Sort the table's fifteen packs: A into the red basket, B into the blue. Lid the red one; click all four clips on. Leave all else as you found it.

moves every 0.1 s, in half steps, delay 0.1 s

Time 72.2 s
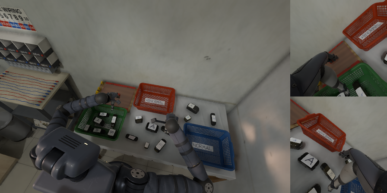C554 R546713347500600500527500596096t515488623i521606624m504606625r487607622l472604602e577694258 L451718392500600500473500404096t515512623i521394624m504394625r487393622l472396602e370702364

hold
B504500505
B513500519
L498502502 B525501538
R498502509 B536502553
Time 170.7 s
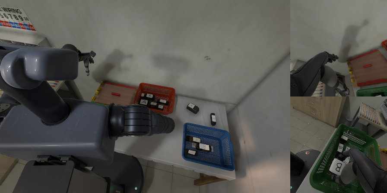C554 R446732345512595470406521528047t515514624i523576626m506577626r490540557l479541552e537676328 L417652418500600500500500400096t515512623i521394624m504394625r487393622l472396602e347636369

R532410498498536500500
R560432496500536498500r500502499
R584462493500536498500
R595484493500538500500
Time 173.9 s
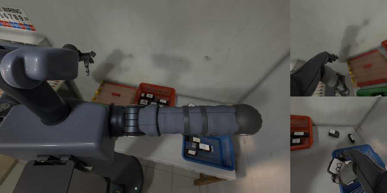C554 R577714337468594509579522557047t515514624i523576626m506577626r490543556l478541551e577589292 L417652418500600500501500400096t515512623i521394624m504394625r487393622l472396602e347636369

R582498494500538500500e500508488
R584500493500538500500e501506494
R584500493500538498500e502508502
R586500493498536498500
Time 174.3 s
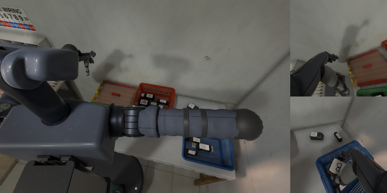C554 R595713336472594518592522533047t515514624i523576626m506577626r490543556l478541551e577590289 L417652418500600500500500400096t515512623i521394624m504394625r487393622l472396602e347636369

R590500492500536500500
R592504492500538500500
R589520495500538500500
R578542495500538498500
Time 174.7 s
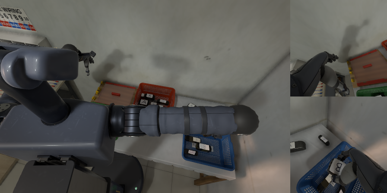C554 R615714334477594524597522506047t515514624i523576626m506577626r490543556l478541551e578592293 L417652418500600500500500400096t515512623i521394624m504394625r487393622l472396602e347636369

R548572497500536498500
R520592496498532498500
R504594497498524498500
R498582500500514498500
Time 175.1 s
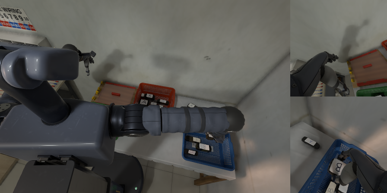C554 R624731334484594529596522482047t515514624i523576626m506577626r490543556l478541551e580607301 L417652418500600500500500400096t515512623i521394624m504394625r487393622l472396602e347636369

R496568501
R498554500
R500538500
R500526500
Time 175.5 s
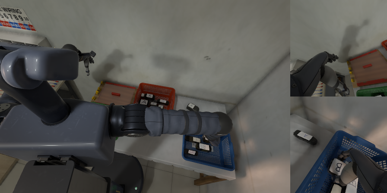C554 R624745334485594529595522478047t515514624i523576626m506577626r490543556l478541551e579622304 L417652418500600500500500400096t515512623i521394624m504394625r487393622l472396602e347636369

R500514500
Rt499518497i499491498m501490498
hold
hold
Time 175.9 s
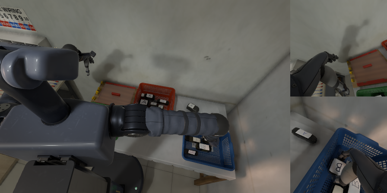C554 R624747334486594529595521478047t514514624i523575625m507577626r490543556l478541551e578626305 L417652418500600500500500400096t515512623i521394624m504394625r487393622l472396602e347636369

Rt501512498i500494499m500493498
R500500500t501504500i500498500m499498500
Rt501499500i500501500m499501500
Rt501498500i500503500m500502500
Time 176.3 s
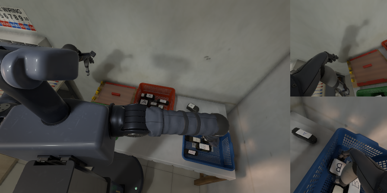C554 R624747334486595529595521478049t513513624i524576625m507578626r490543556l478541551e578626305 L417652418500600500500500400096t515512623i521394624m504394625r487393622l472396602e347636369

Rt500497500i500504500m500504500
R500496498t500496500i500505500m500505500
R500480498t501496500i500506500m500505499r500498503l500499504
R500460500t501499500r500498506l500499503
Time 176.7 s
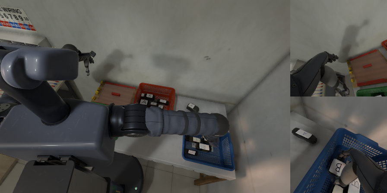C554 R624747334486595529595521478057t513509624i524581625m507583626r490542556l478541551e578626305 L417652418500600500500500400096t515512623i521394624m504394625r487393622l472396602e347636369

R500440500t501500500r500499504l501497504
R498426500500498500500r500500502l501499504
R495412503493490497500r500500502l501499504
R489406506489480494500
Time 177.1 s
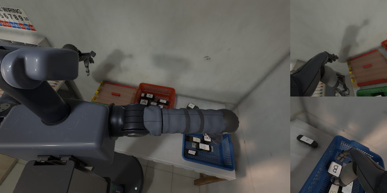C554 R624733334486595529596520479061t514509624i524584625m507585625r490541561l479539557e580614303 L417652418500600500500500400096t515512623i521394624m504394625r487393622l472396602e347636369

R475408509484474493500r500500502l500500502e495412495
R462420514484472491500r500500502e490418500
R445440519484472489500r500500502
R432460526483472487500r500500502
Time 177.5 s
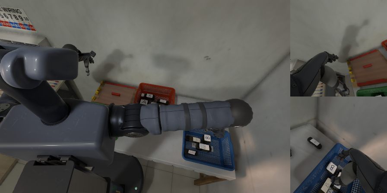C554 R618715336489598515599512495061t515509624i524584625m507585625r490541564l479539559e579595301 L417652418500600500500500400096t515512623i521394624m504394625r487393622l472396602e347636369

R424480527485472487500
R423496525487474488500
R433502522490480492500
R445504519493484493500
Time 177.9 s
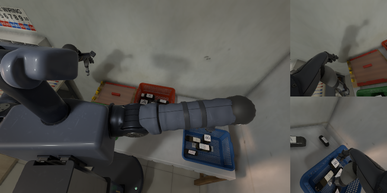C554 R603711341497600503599503514061t515509624i524584625m507585625r490541565l479539559e578590301 L417652418500600500500500400096t515512623i521394624m504394625r487393622l472396602e347636369

R462512512497490495500
R477518507500494498500
R490512502
hold
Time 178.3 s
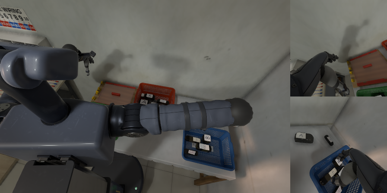C554 R595713343500600500598500521061t515509624i524584625m507585625r490541565l479539559e578594301 L417652418500600500500500400096t515512623i521394624m504394625r487393622l472396602e347636369

R500500500
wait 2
L500504500
Re498500500 L500508500e500508500
R500498500e496500499 L500516500e500516500
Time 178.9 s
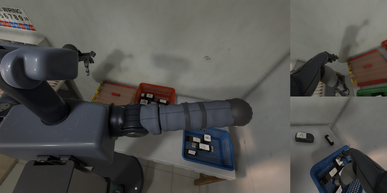C554 R595713343499600500598501521061t515509624i524584625m507585625r490541565l479539559e578594301 L417652418500600500500500400096t515512623i521394624m504394625r487393622l472396602e347636369

Re495500497 L498520500e500522500
Re493500497 L498526500e500526500
Re491500498 L500532500e500532500
R500500498498500500500e491502496 L500536500e500536502
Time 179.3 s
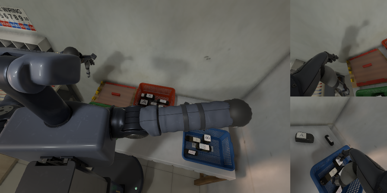C554 R595713343500600500598500521061t515509624i524584625m507585625r490541565l479539559e578594301 L417657418500600500501500400096t515512623i521394624m504394625r487393622l472396602e347641369

Re489502494 L500538500e500538500
Re487500494 L500540500e500540500
Re485500495 L500540500e500542500
Re485502495 L500542498e500542500
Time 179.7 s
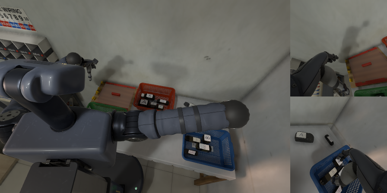C554 R596713343500600500598501521061t515509624i524584625m507585625r490541565l479539559e575595300 L417665418500600500500500400096t515512623i521394624m504394625r487393622l472396602e347649369

Re484502493 L500540498e500540500
Re483502495 L500540500e500540500
Re481502496 L500536500e500540502
Re483502497 L500532500e500534500
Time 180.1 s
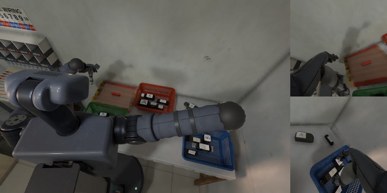C554 R596713343500600500598501521061t515509624i524584625m507585625r490541565l479539559e572595299 L417674418500600500501500400096t515512623i521394624m504394625r487393622l472396602e347658369

R500500502e485502497 L500528500e500528500
Re487502498 L500524500e500524500
L500518500e500518500
L500510500e500510500
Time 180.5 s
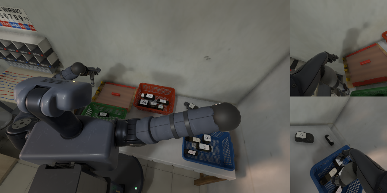C554 R595713343499600500598501521061t515509624i524584625m507585625r490541565l479539559e568596298 L417680418500600500500500400096t515512623i521394624m504394625r487393622l472396602e347664369

hold
hold
hold
R516506509504502497500t500498500i500503500m500502500
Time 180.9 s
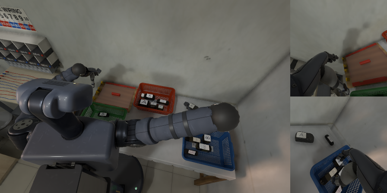C554 R595713343499600499598501521061t515509624i524584625m507585625r490541565l479539559e568596298 L417682418500600500500500400096t515512623i521394624m504394625r487393622l472396602e347666369

R537512521505506497500
R553518532507508496500i500502500
R567522540509512494500
R578526546513516491500
